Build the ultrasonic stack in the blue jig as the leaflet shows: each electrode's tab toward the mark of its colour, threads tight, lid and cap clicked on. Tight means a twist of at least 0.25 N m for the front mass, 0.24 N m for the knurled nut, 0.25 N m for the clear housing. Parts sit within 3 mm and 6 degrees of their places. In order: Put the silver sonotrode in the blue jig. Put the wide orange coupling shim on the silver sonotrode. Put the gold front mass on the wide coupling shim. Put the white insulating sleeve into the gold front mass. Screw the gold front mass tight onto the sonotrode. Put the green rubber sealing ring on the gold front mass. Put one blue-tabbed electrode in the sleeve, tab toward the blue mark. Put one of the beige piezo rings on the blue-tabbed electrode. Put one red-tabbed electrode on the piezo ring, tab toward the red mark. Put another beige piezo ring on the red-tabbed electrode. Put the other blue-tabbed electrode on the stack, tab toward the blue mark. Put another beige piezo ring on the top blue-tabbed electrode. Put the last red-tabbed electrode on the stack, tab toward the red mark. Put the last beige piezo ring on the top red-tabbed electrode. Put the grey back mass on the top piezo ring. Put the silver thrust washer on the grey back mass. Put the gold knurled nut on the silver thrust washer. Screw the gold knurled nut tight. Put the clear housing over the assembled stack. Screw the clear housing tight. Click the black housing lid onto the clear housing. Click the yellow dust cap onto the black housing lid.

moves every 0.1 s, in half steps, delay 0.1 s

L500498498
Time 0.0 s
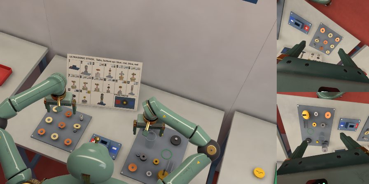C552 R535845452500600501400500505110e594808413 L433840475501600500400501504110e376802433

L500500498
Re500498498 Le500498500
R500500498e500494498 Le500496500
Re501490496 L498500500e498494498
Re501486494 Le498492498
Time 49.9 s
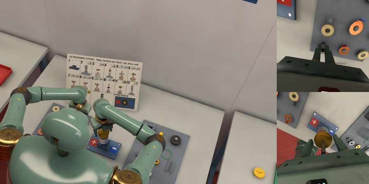C552 R483876470501600500586499551067e542834432 L448905511501600500405501532014e387825483

R500500498500394500500
R500500498500428500500
R500498498500472500484
R500498500500528500500
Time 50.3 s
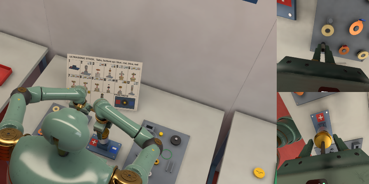C552 R483876470502600500534499594067e540839430 L448906511501600500405501532014e387825483

R500500500500576500500
R500500498500604500500e510478508
R500500498500610498500
R498500498500608498500
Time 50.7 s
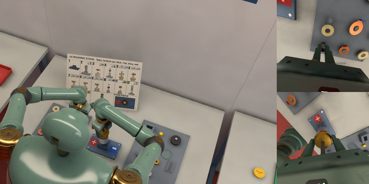C552 R483876470501600500570499572057e541836431 L448906511501600500405501532014e387825483

R498500498500608500500
R498500498500608500500e507478506
R498500500500608500500
R498500500500608498500
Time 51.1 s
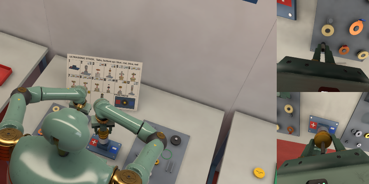C552 R483876470501600500600499501057e544830433 L448905511501600500405501532014e387825483

R500500498500608498500
R500500498500608500500e507478506
R500500498500608500500
R500500498500608498500
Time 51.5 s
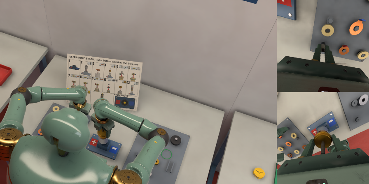C552 R483876470501600500572499431057e545825435 L448906511501600500405501532014e387825483

R500500500500608498500
R498500500500608500500e501478506
R498500498500608500500
R498500498500610500500
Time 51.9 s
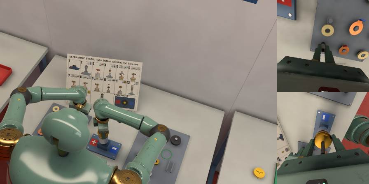C552 R483876470502600501502501400057e546819436 L448905511501600500405501532014e387825483

R498500498500610500500
R498500500500608500500e499480504
R498500500500608500500
R498500500500608500500
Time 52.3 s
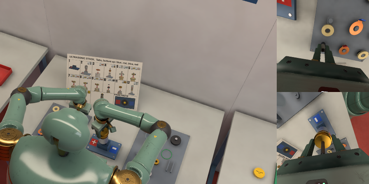C552 R483876470502600501431502428057e546814437 L448905511501600500405501532014e387825483

R498500498500608500500
R500500498500608500500
R500502500502608500500
R500502500502608500500e497480503
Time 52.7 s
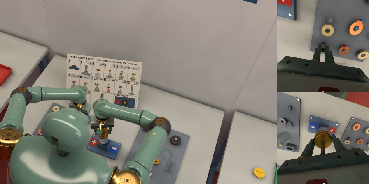C552 R483876470502600500400502498057e545808438 L448906511501600500405501532014e387825483

R498500500500608500500
R498500500500608500500
R500502498500606500500
R500502498500574500500
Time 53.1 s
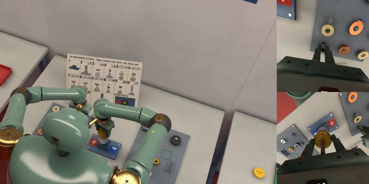C552 R482876470502600500428501569057e544802439 L448906511501600500405501532014e387825483

R500500498500532498500
hold
hold
R500500498500498500515
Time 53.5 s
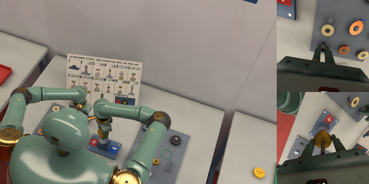C552 R483876470502600501454500589057e544799440 L448906511501600500405501532014e387825483

R500500498500500500510
R500500500498498500500
R500500500498464500500
R500500500500422500500
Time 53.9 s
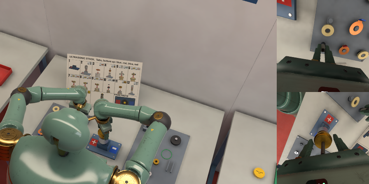C552 R483876470502600500454501589067e544800440 L448906511501600500405501532014e387825483

R500498498500398502500e509534494
R500498498500392502500
R500500500500392500500
R500500500500392500500
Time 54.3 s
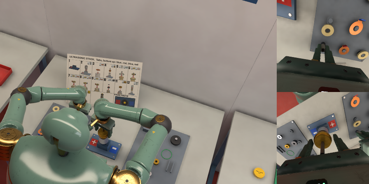C552 R483876470501600500410501543067e545805439 L448905511501600500405501532014e387825483

R498500500500392500500
R500500500500392500500
R500500498500392500500e501530496
R500498500500392500500
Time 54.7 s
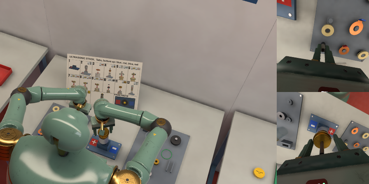C552 R483877470501600500406501466067e546810438 L448906511501600500405501532014e387825483

R500498500500392500500
R500498500500392500500
R500500498500390500500e497530493
R500500498500390500500
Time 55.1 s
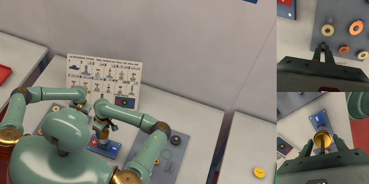C552 R483876470501600500457501410067e546816437 L448905511501600500405501532014e387825483

R500500498500392500500
R498500500500392500500
R498500500500392500500e493528494
R498500500500392500500
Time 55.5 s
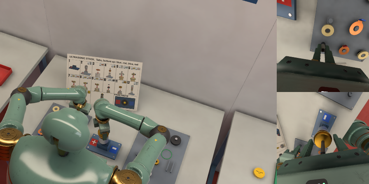C552 R483876470501600500534500406067e546821435 L448906511501600500405501532014e387825483

R500500498500392500500
R500498498500392500500
R500498498500392500500e493530492
R500500500500392500500
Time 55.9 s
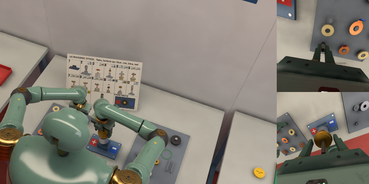C552 R483876470501600500590499457067e544827434 L448906511501600500405501532014e387825483

R500500500500392500500
R500500500500392500500
R498498498500392500500e490528492
R498500498500392500500
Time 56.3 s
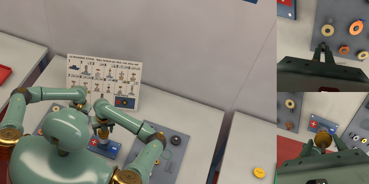C552 R483876470502600500594498533067e543832433 L448905511501600500405501532014e387825483

R500500500500392500500
R502500500500394500500e486528489
R500500500500428500500
R498500498500472500484
